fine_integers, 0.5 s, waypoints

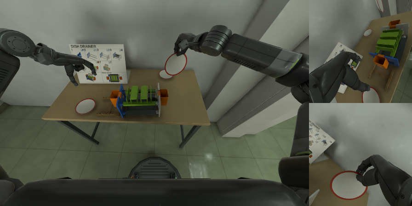R 608 -123 351, 42 21 -88, 85 25 46, 0, tips 15 39 124, 23 54 124, 6 55 124, -10 43 56, -21 40 52. L 476 340 295, 1 0 -100, -82 57 0, 84, tips 15 3 125, 23 -96 126, 7 -96 125, -10 -40 66, -21 -39 60. Base. Head 0 52. Camera 75 -2 628, 60 0 -80, 0 -100 0
60837,-12328,35106,16845,22994,6343,22,1476,3914,12362,2286,5419,12400,626,5453,12385,-1013,4288,5580,-2096,3956,5240,47615,34041,29534,-14510,27781,25,8367,1476,280,12455,2329,-9560,12555,668,-9615,12511,-970,-4010,6566,-2145,-3861,5985,0,0,0,5,9062

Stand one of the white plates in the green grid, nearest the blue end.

61597,-12110,34718,16879,23041,6277,0,1504,5215,11864,2227,5041,12244,598,5083,12230,-1031,4313,5526,-2041,3984,5260,48328,34202,29149,-14542,27836,40,8373,1482,270,12458,2325,-9579,12552,672,-9615,12514,-973,-3983,6491,-2083,-3867,5978,10524,4452,2147,-6,9040
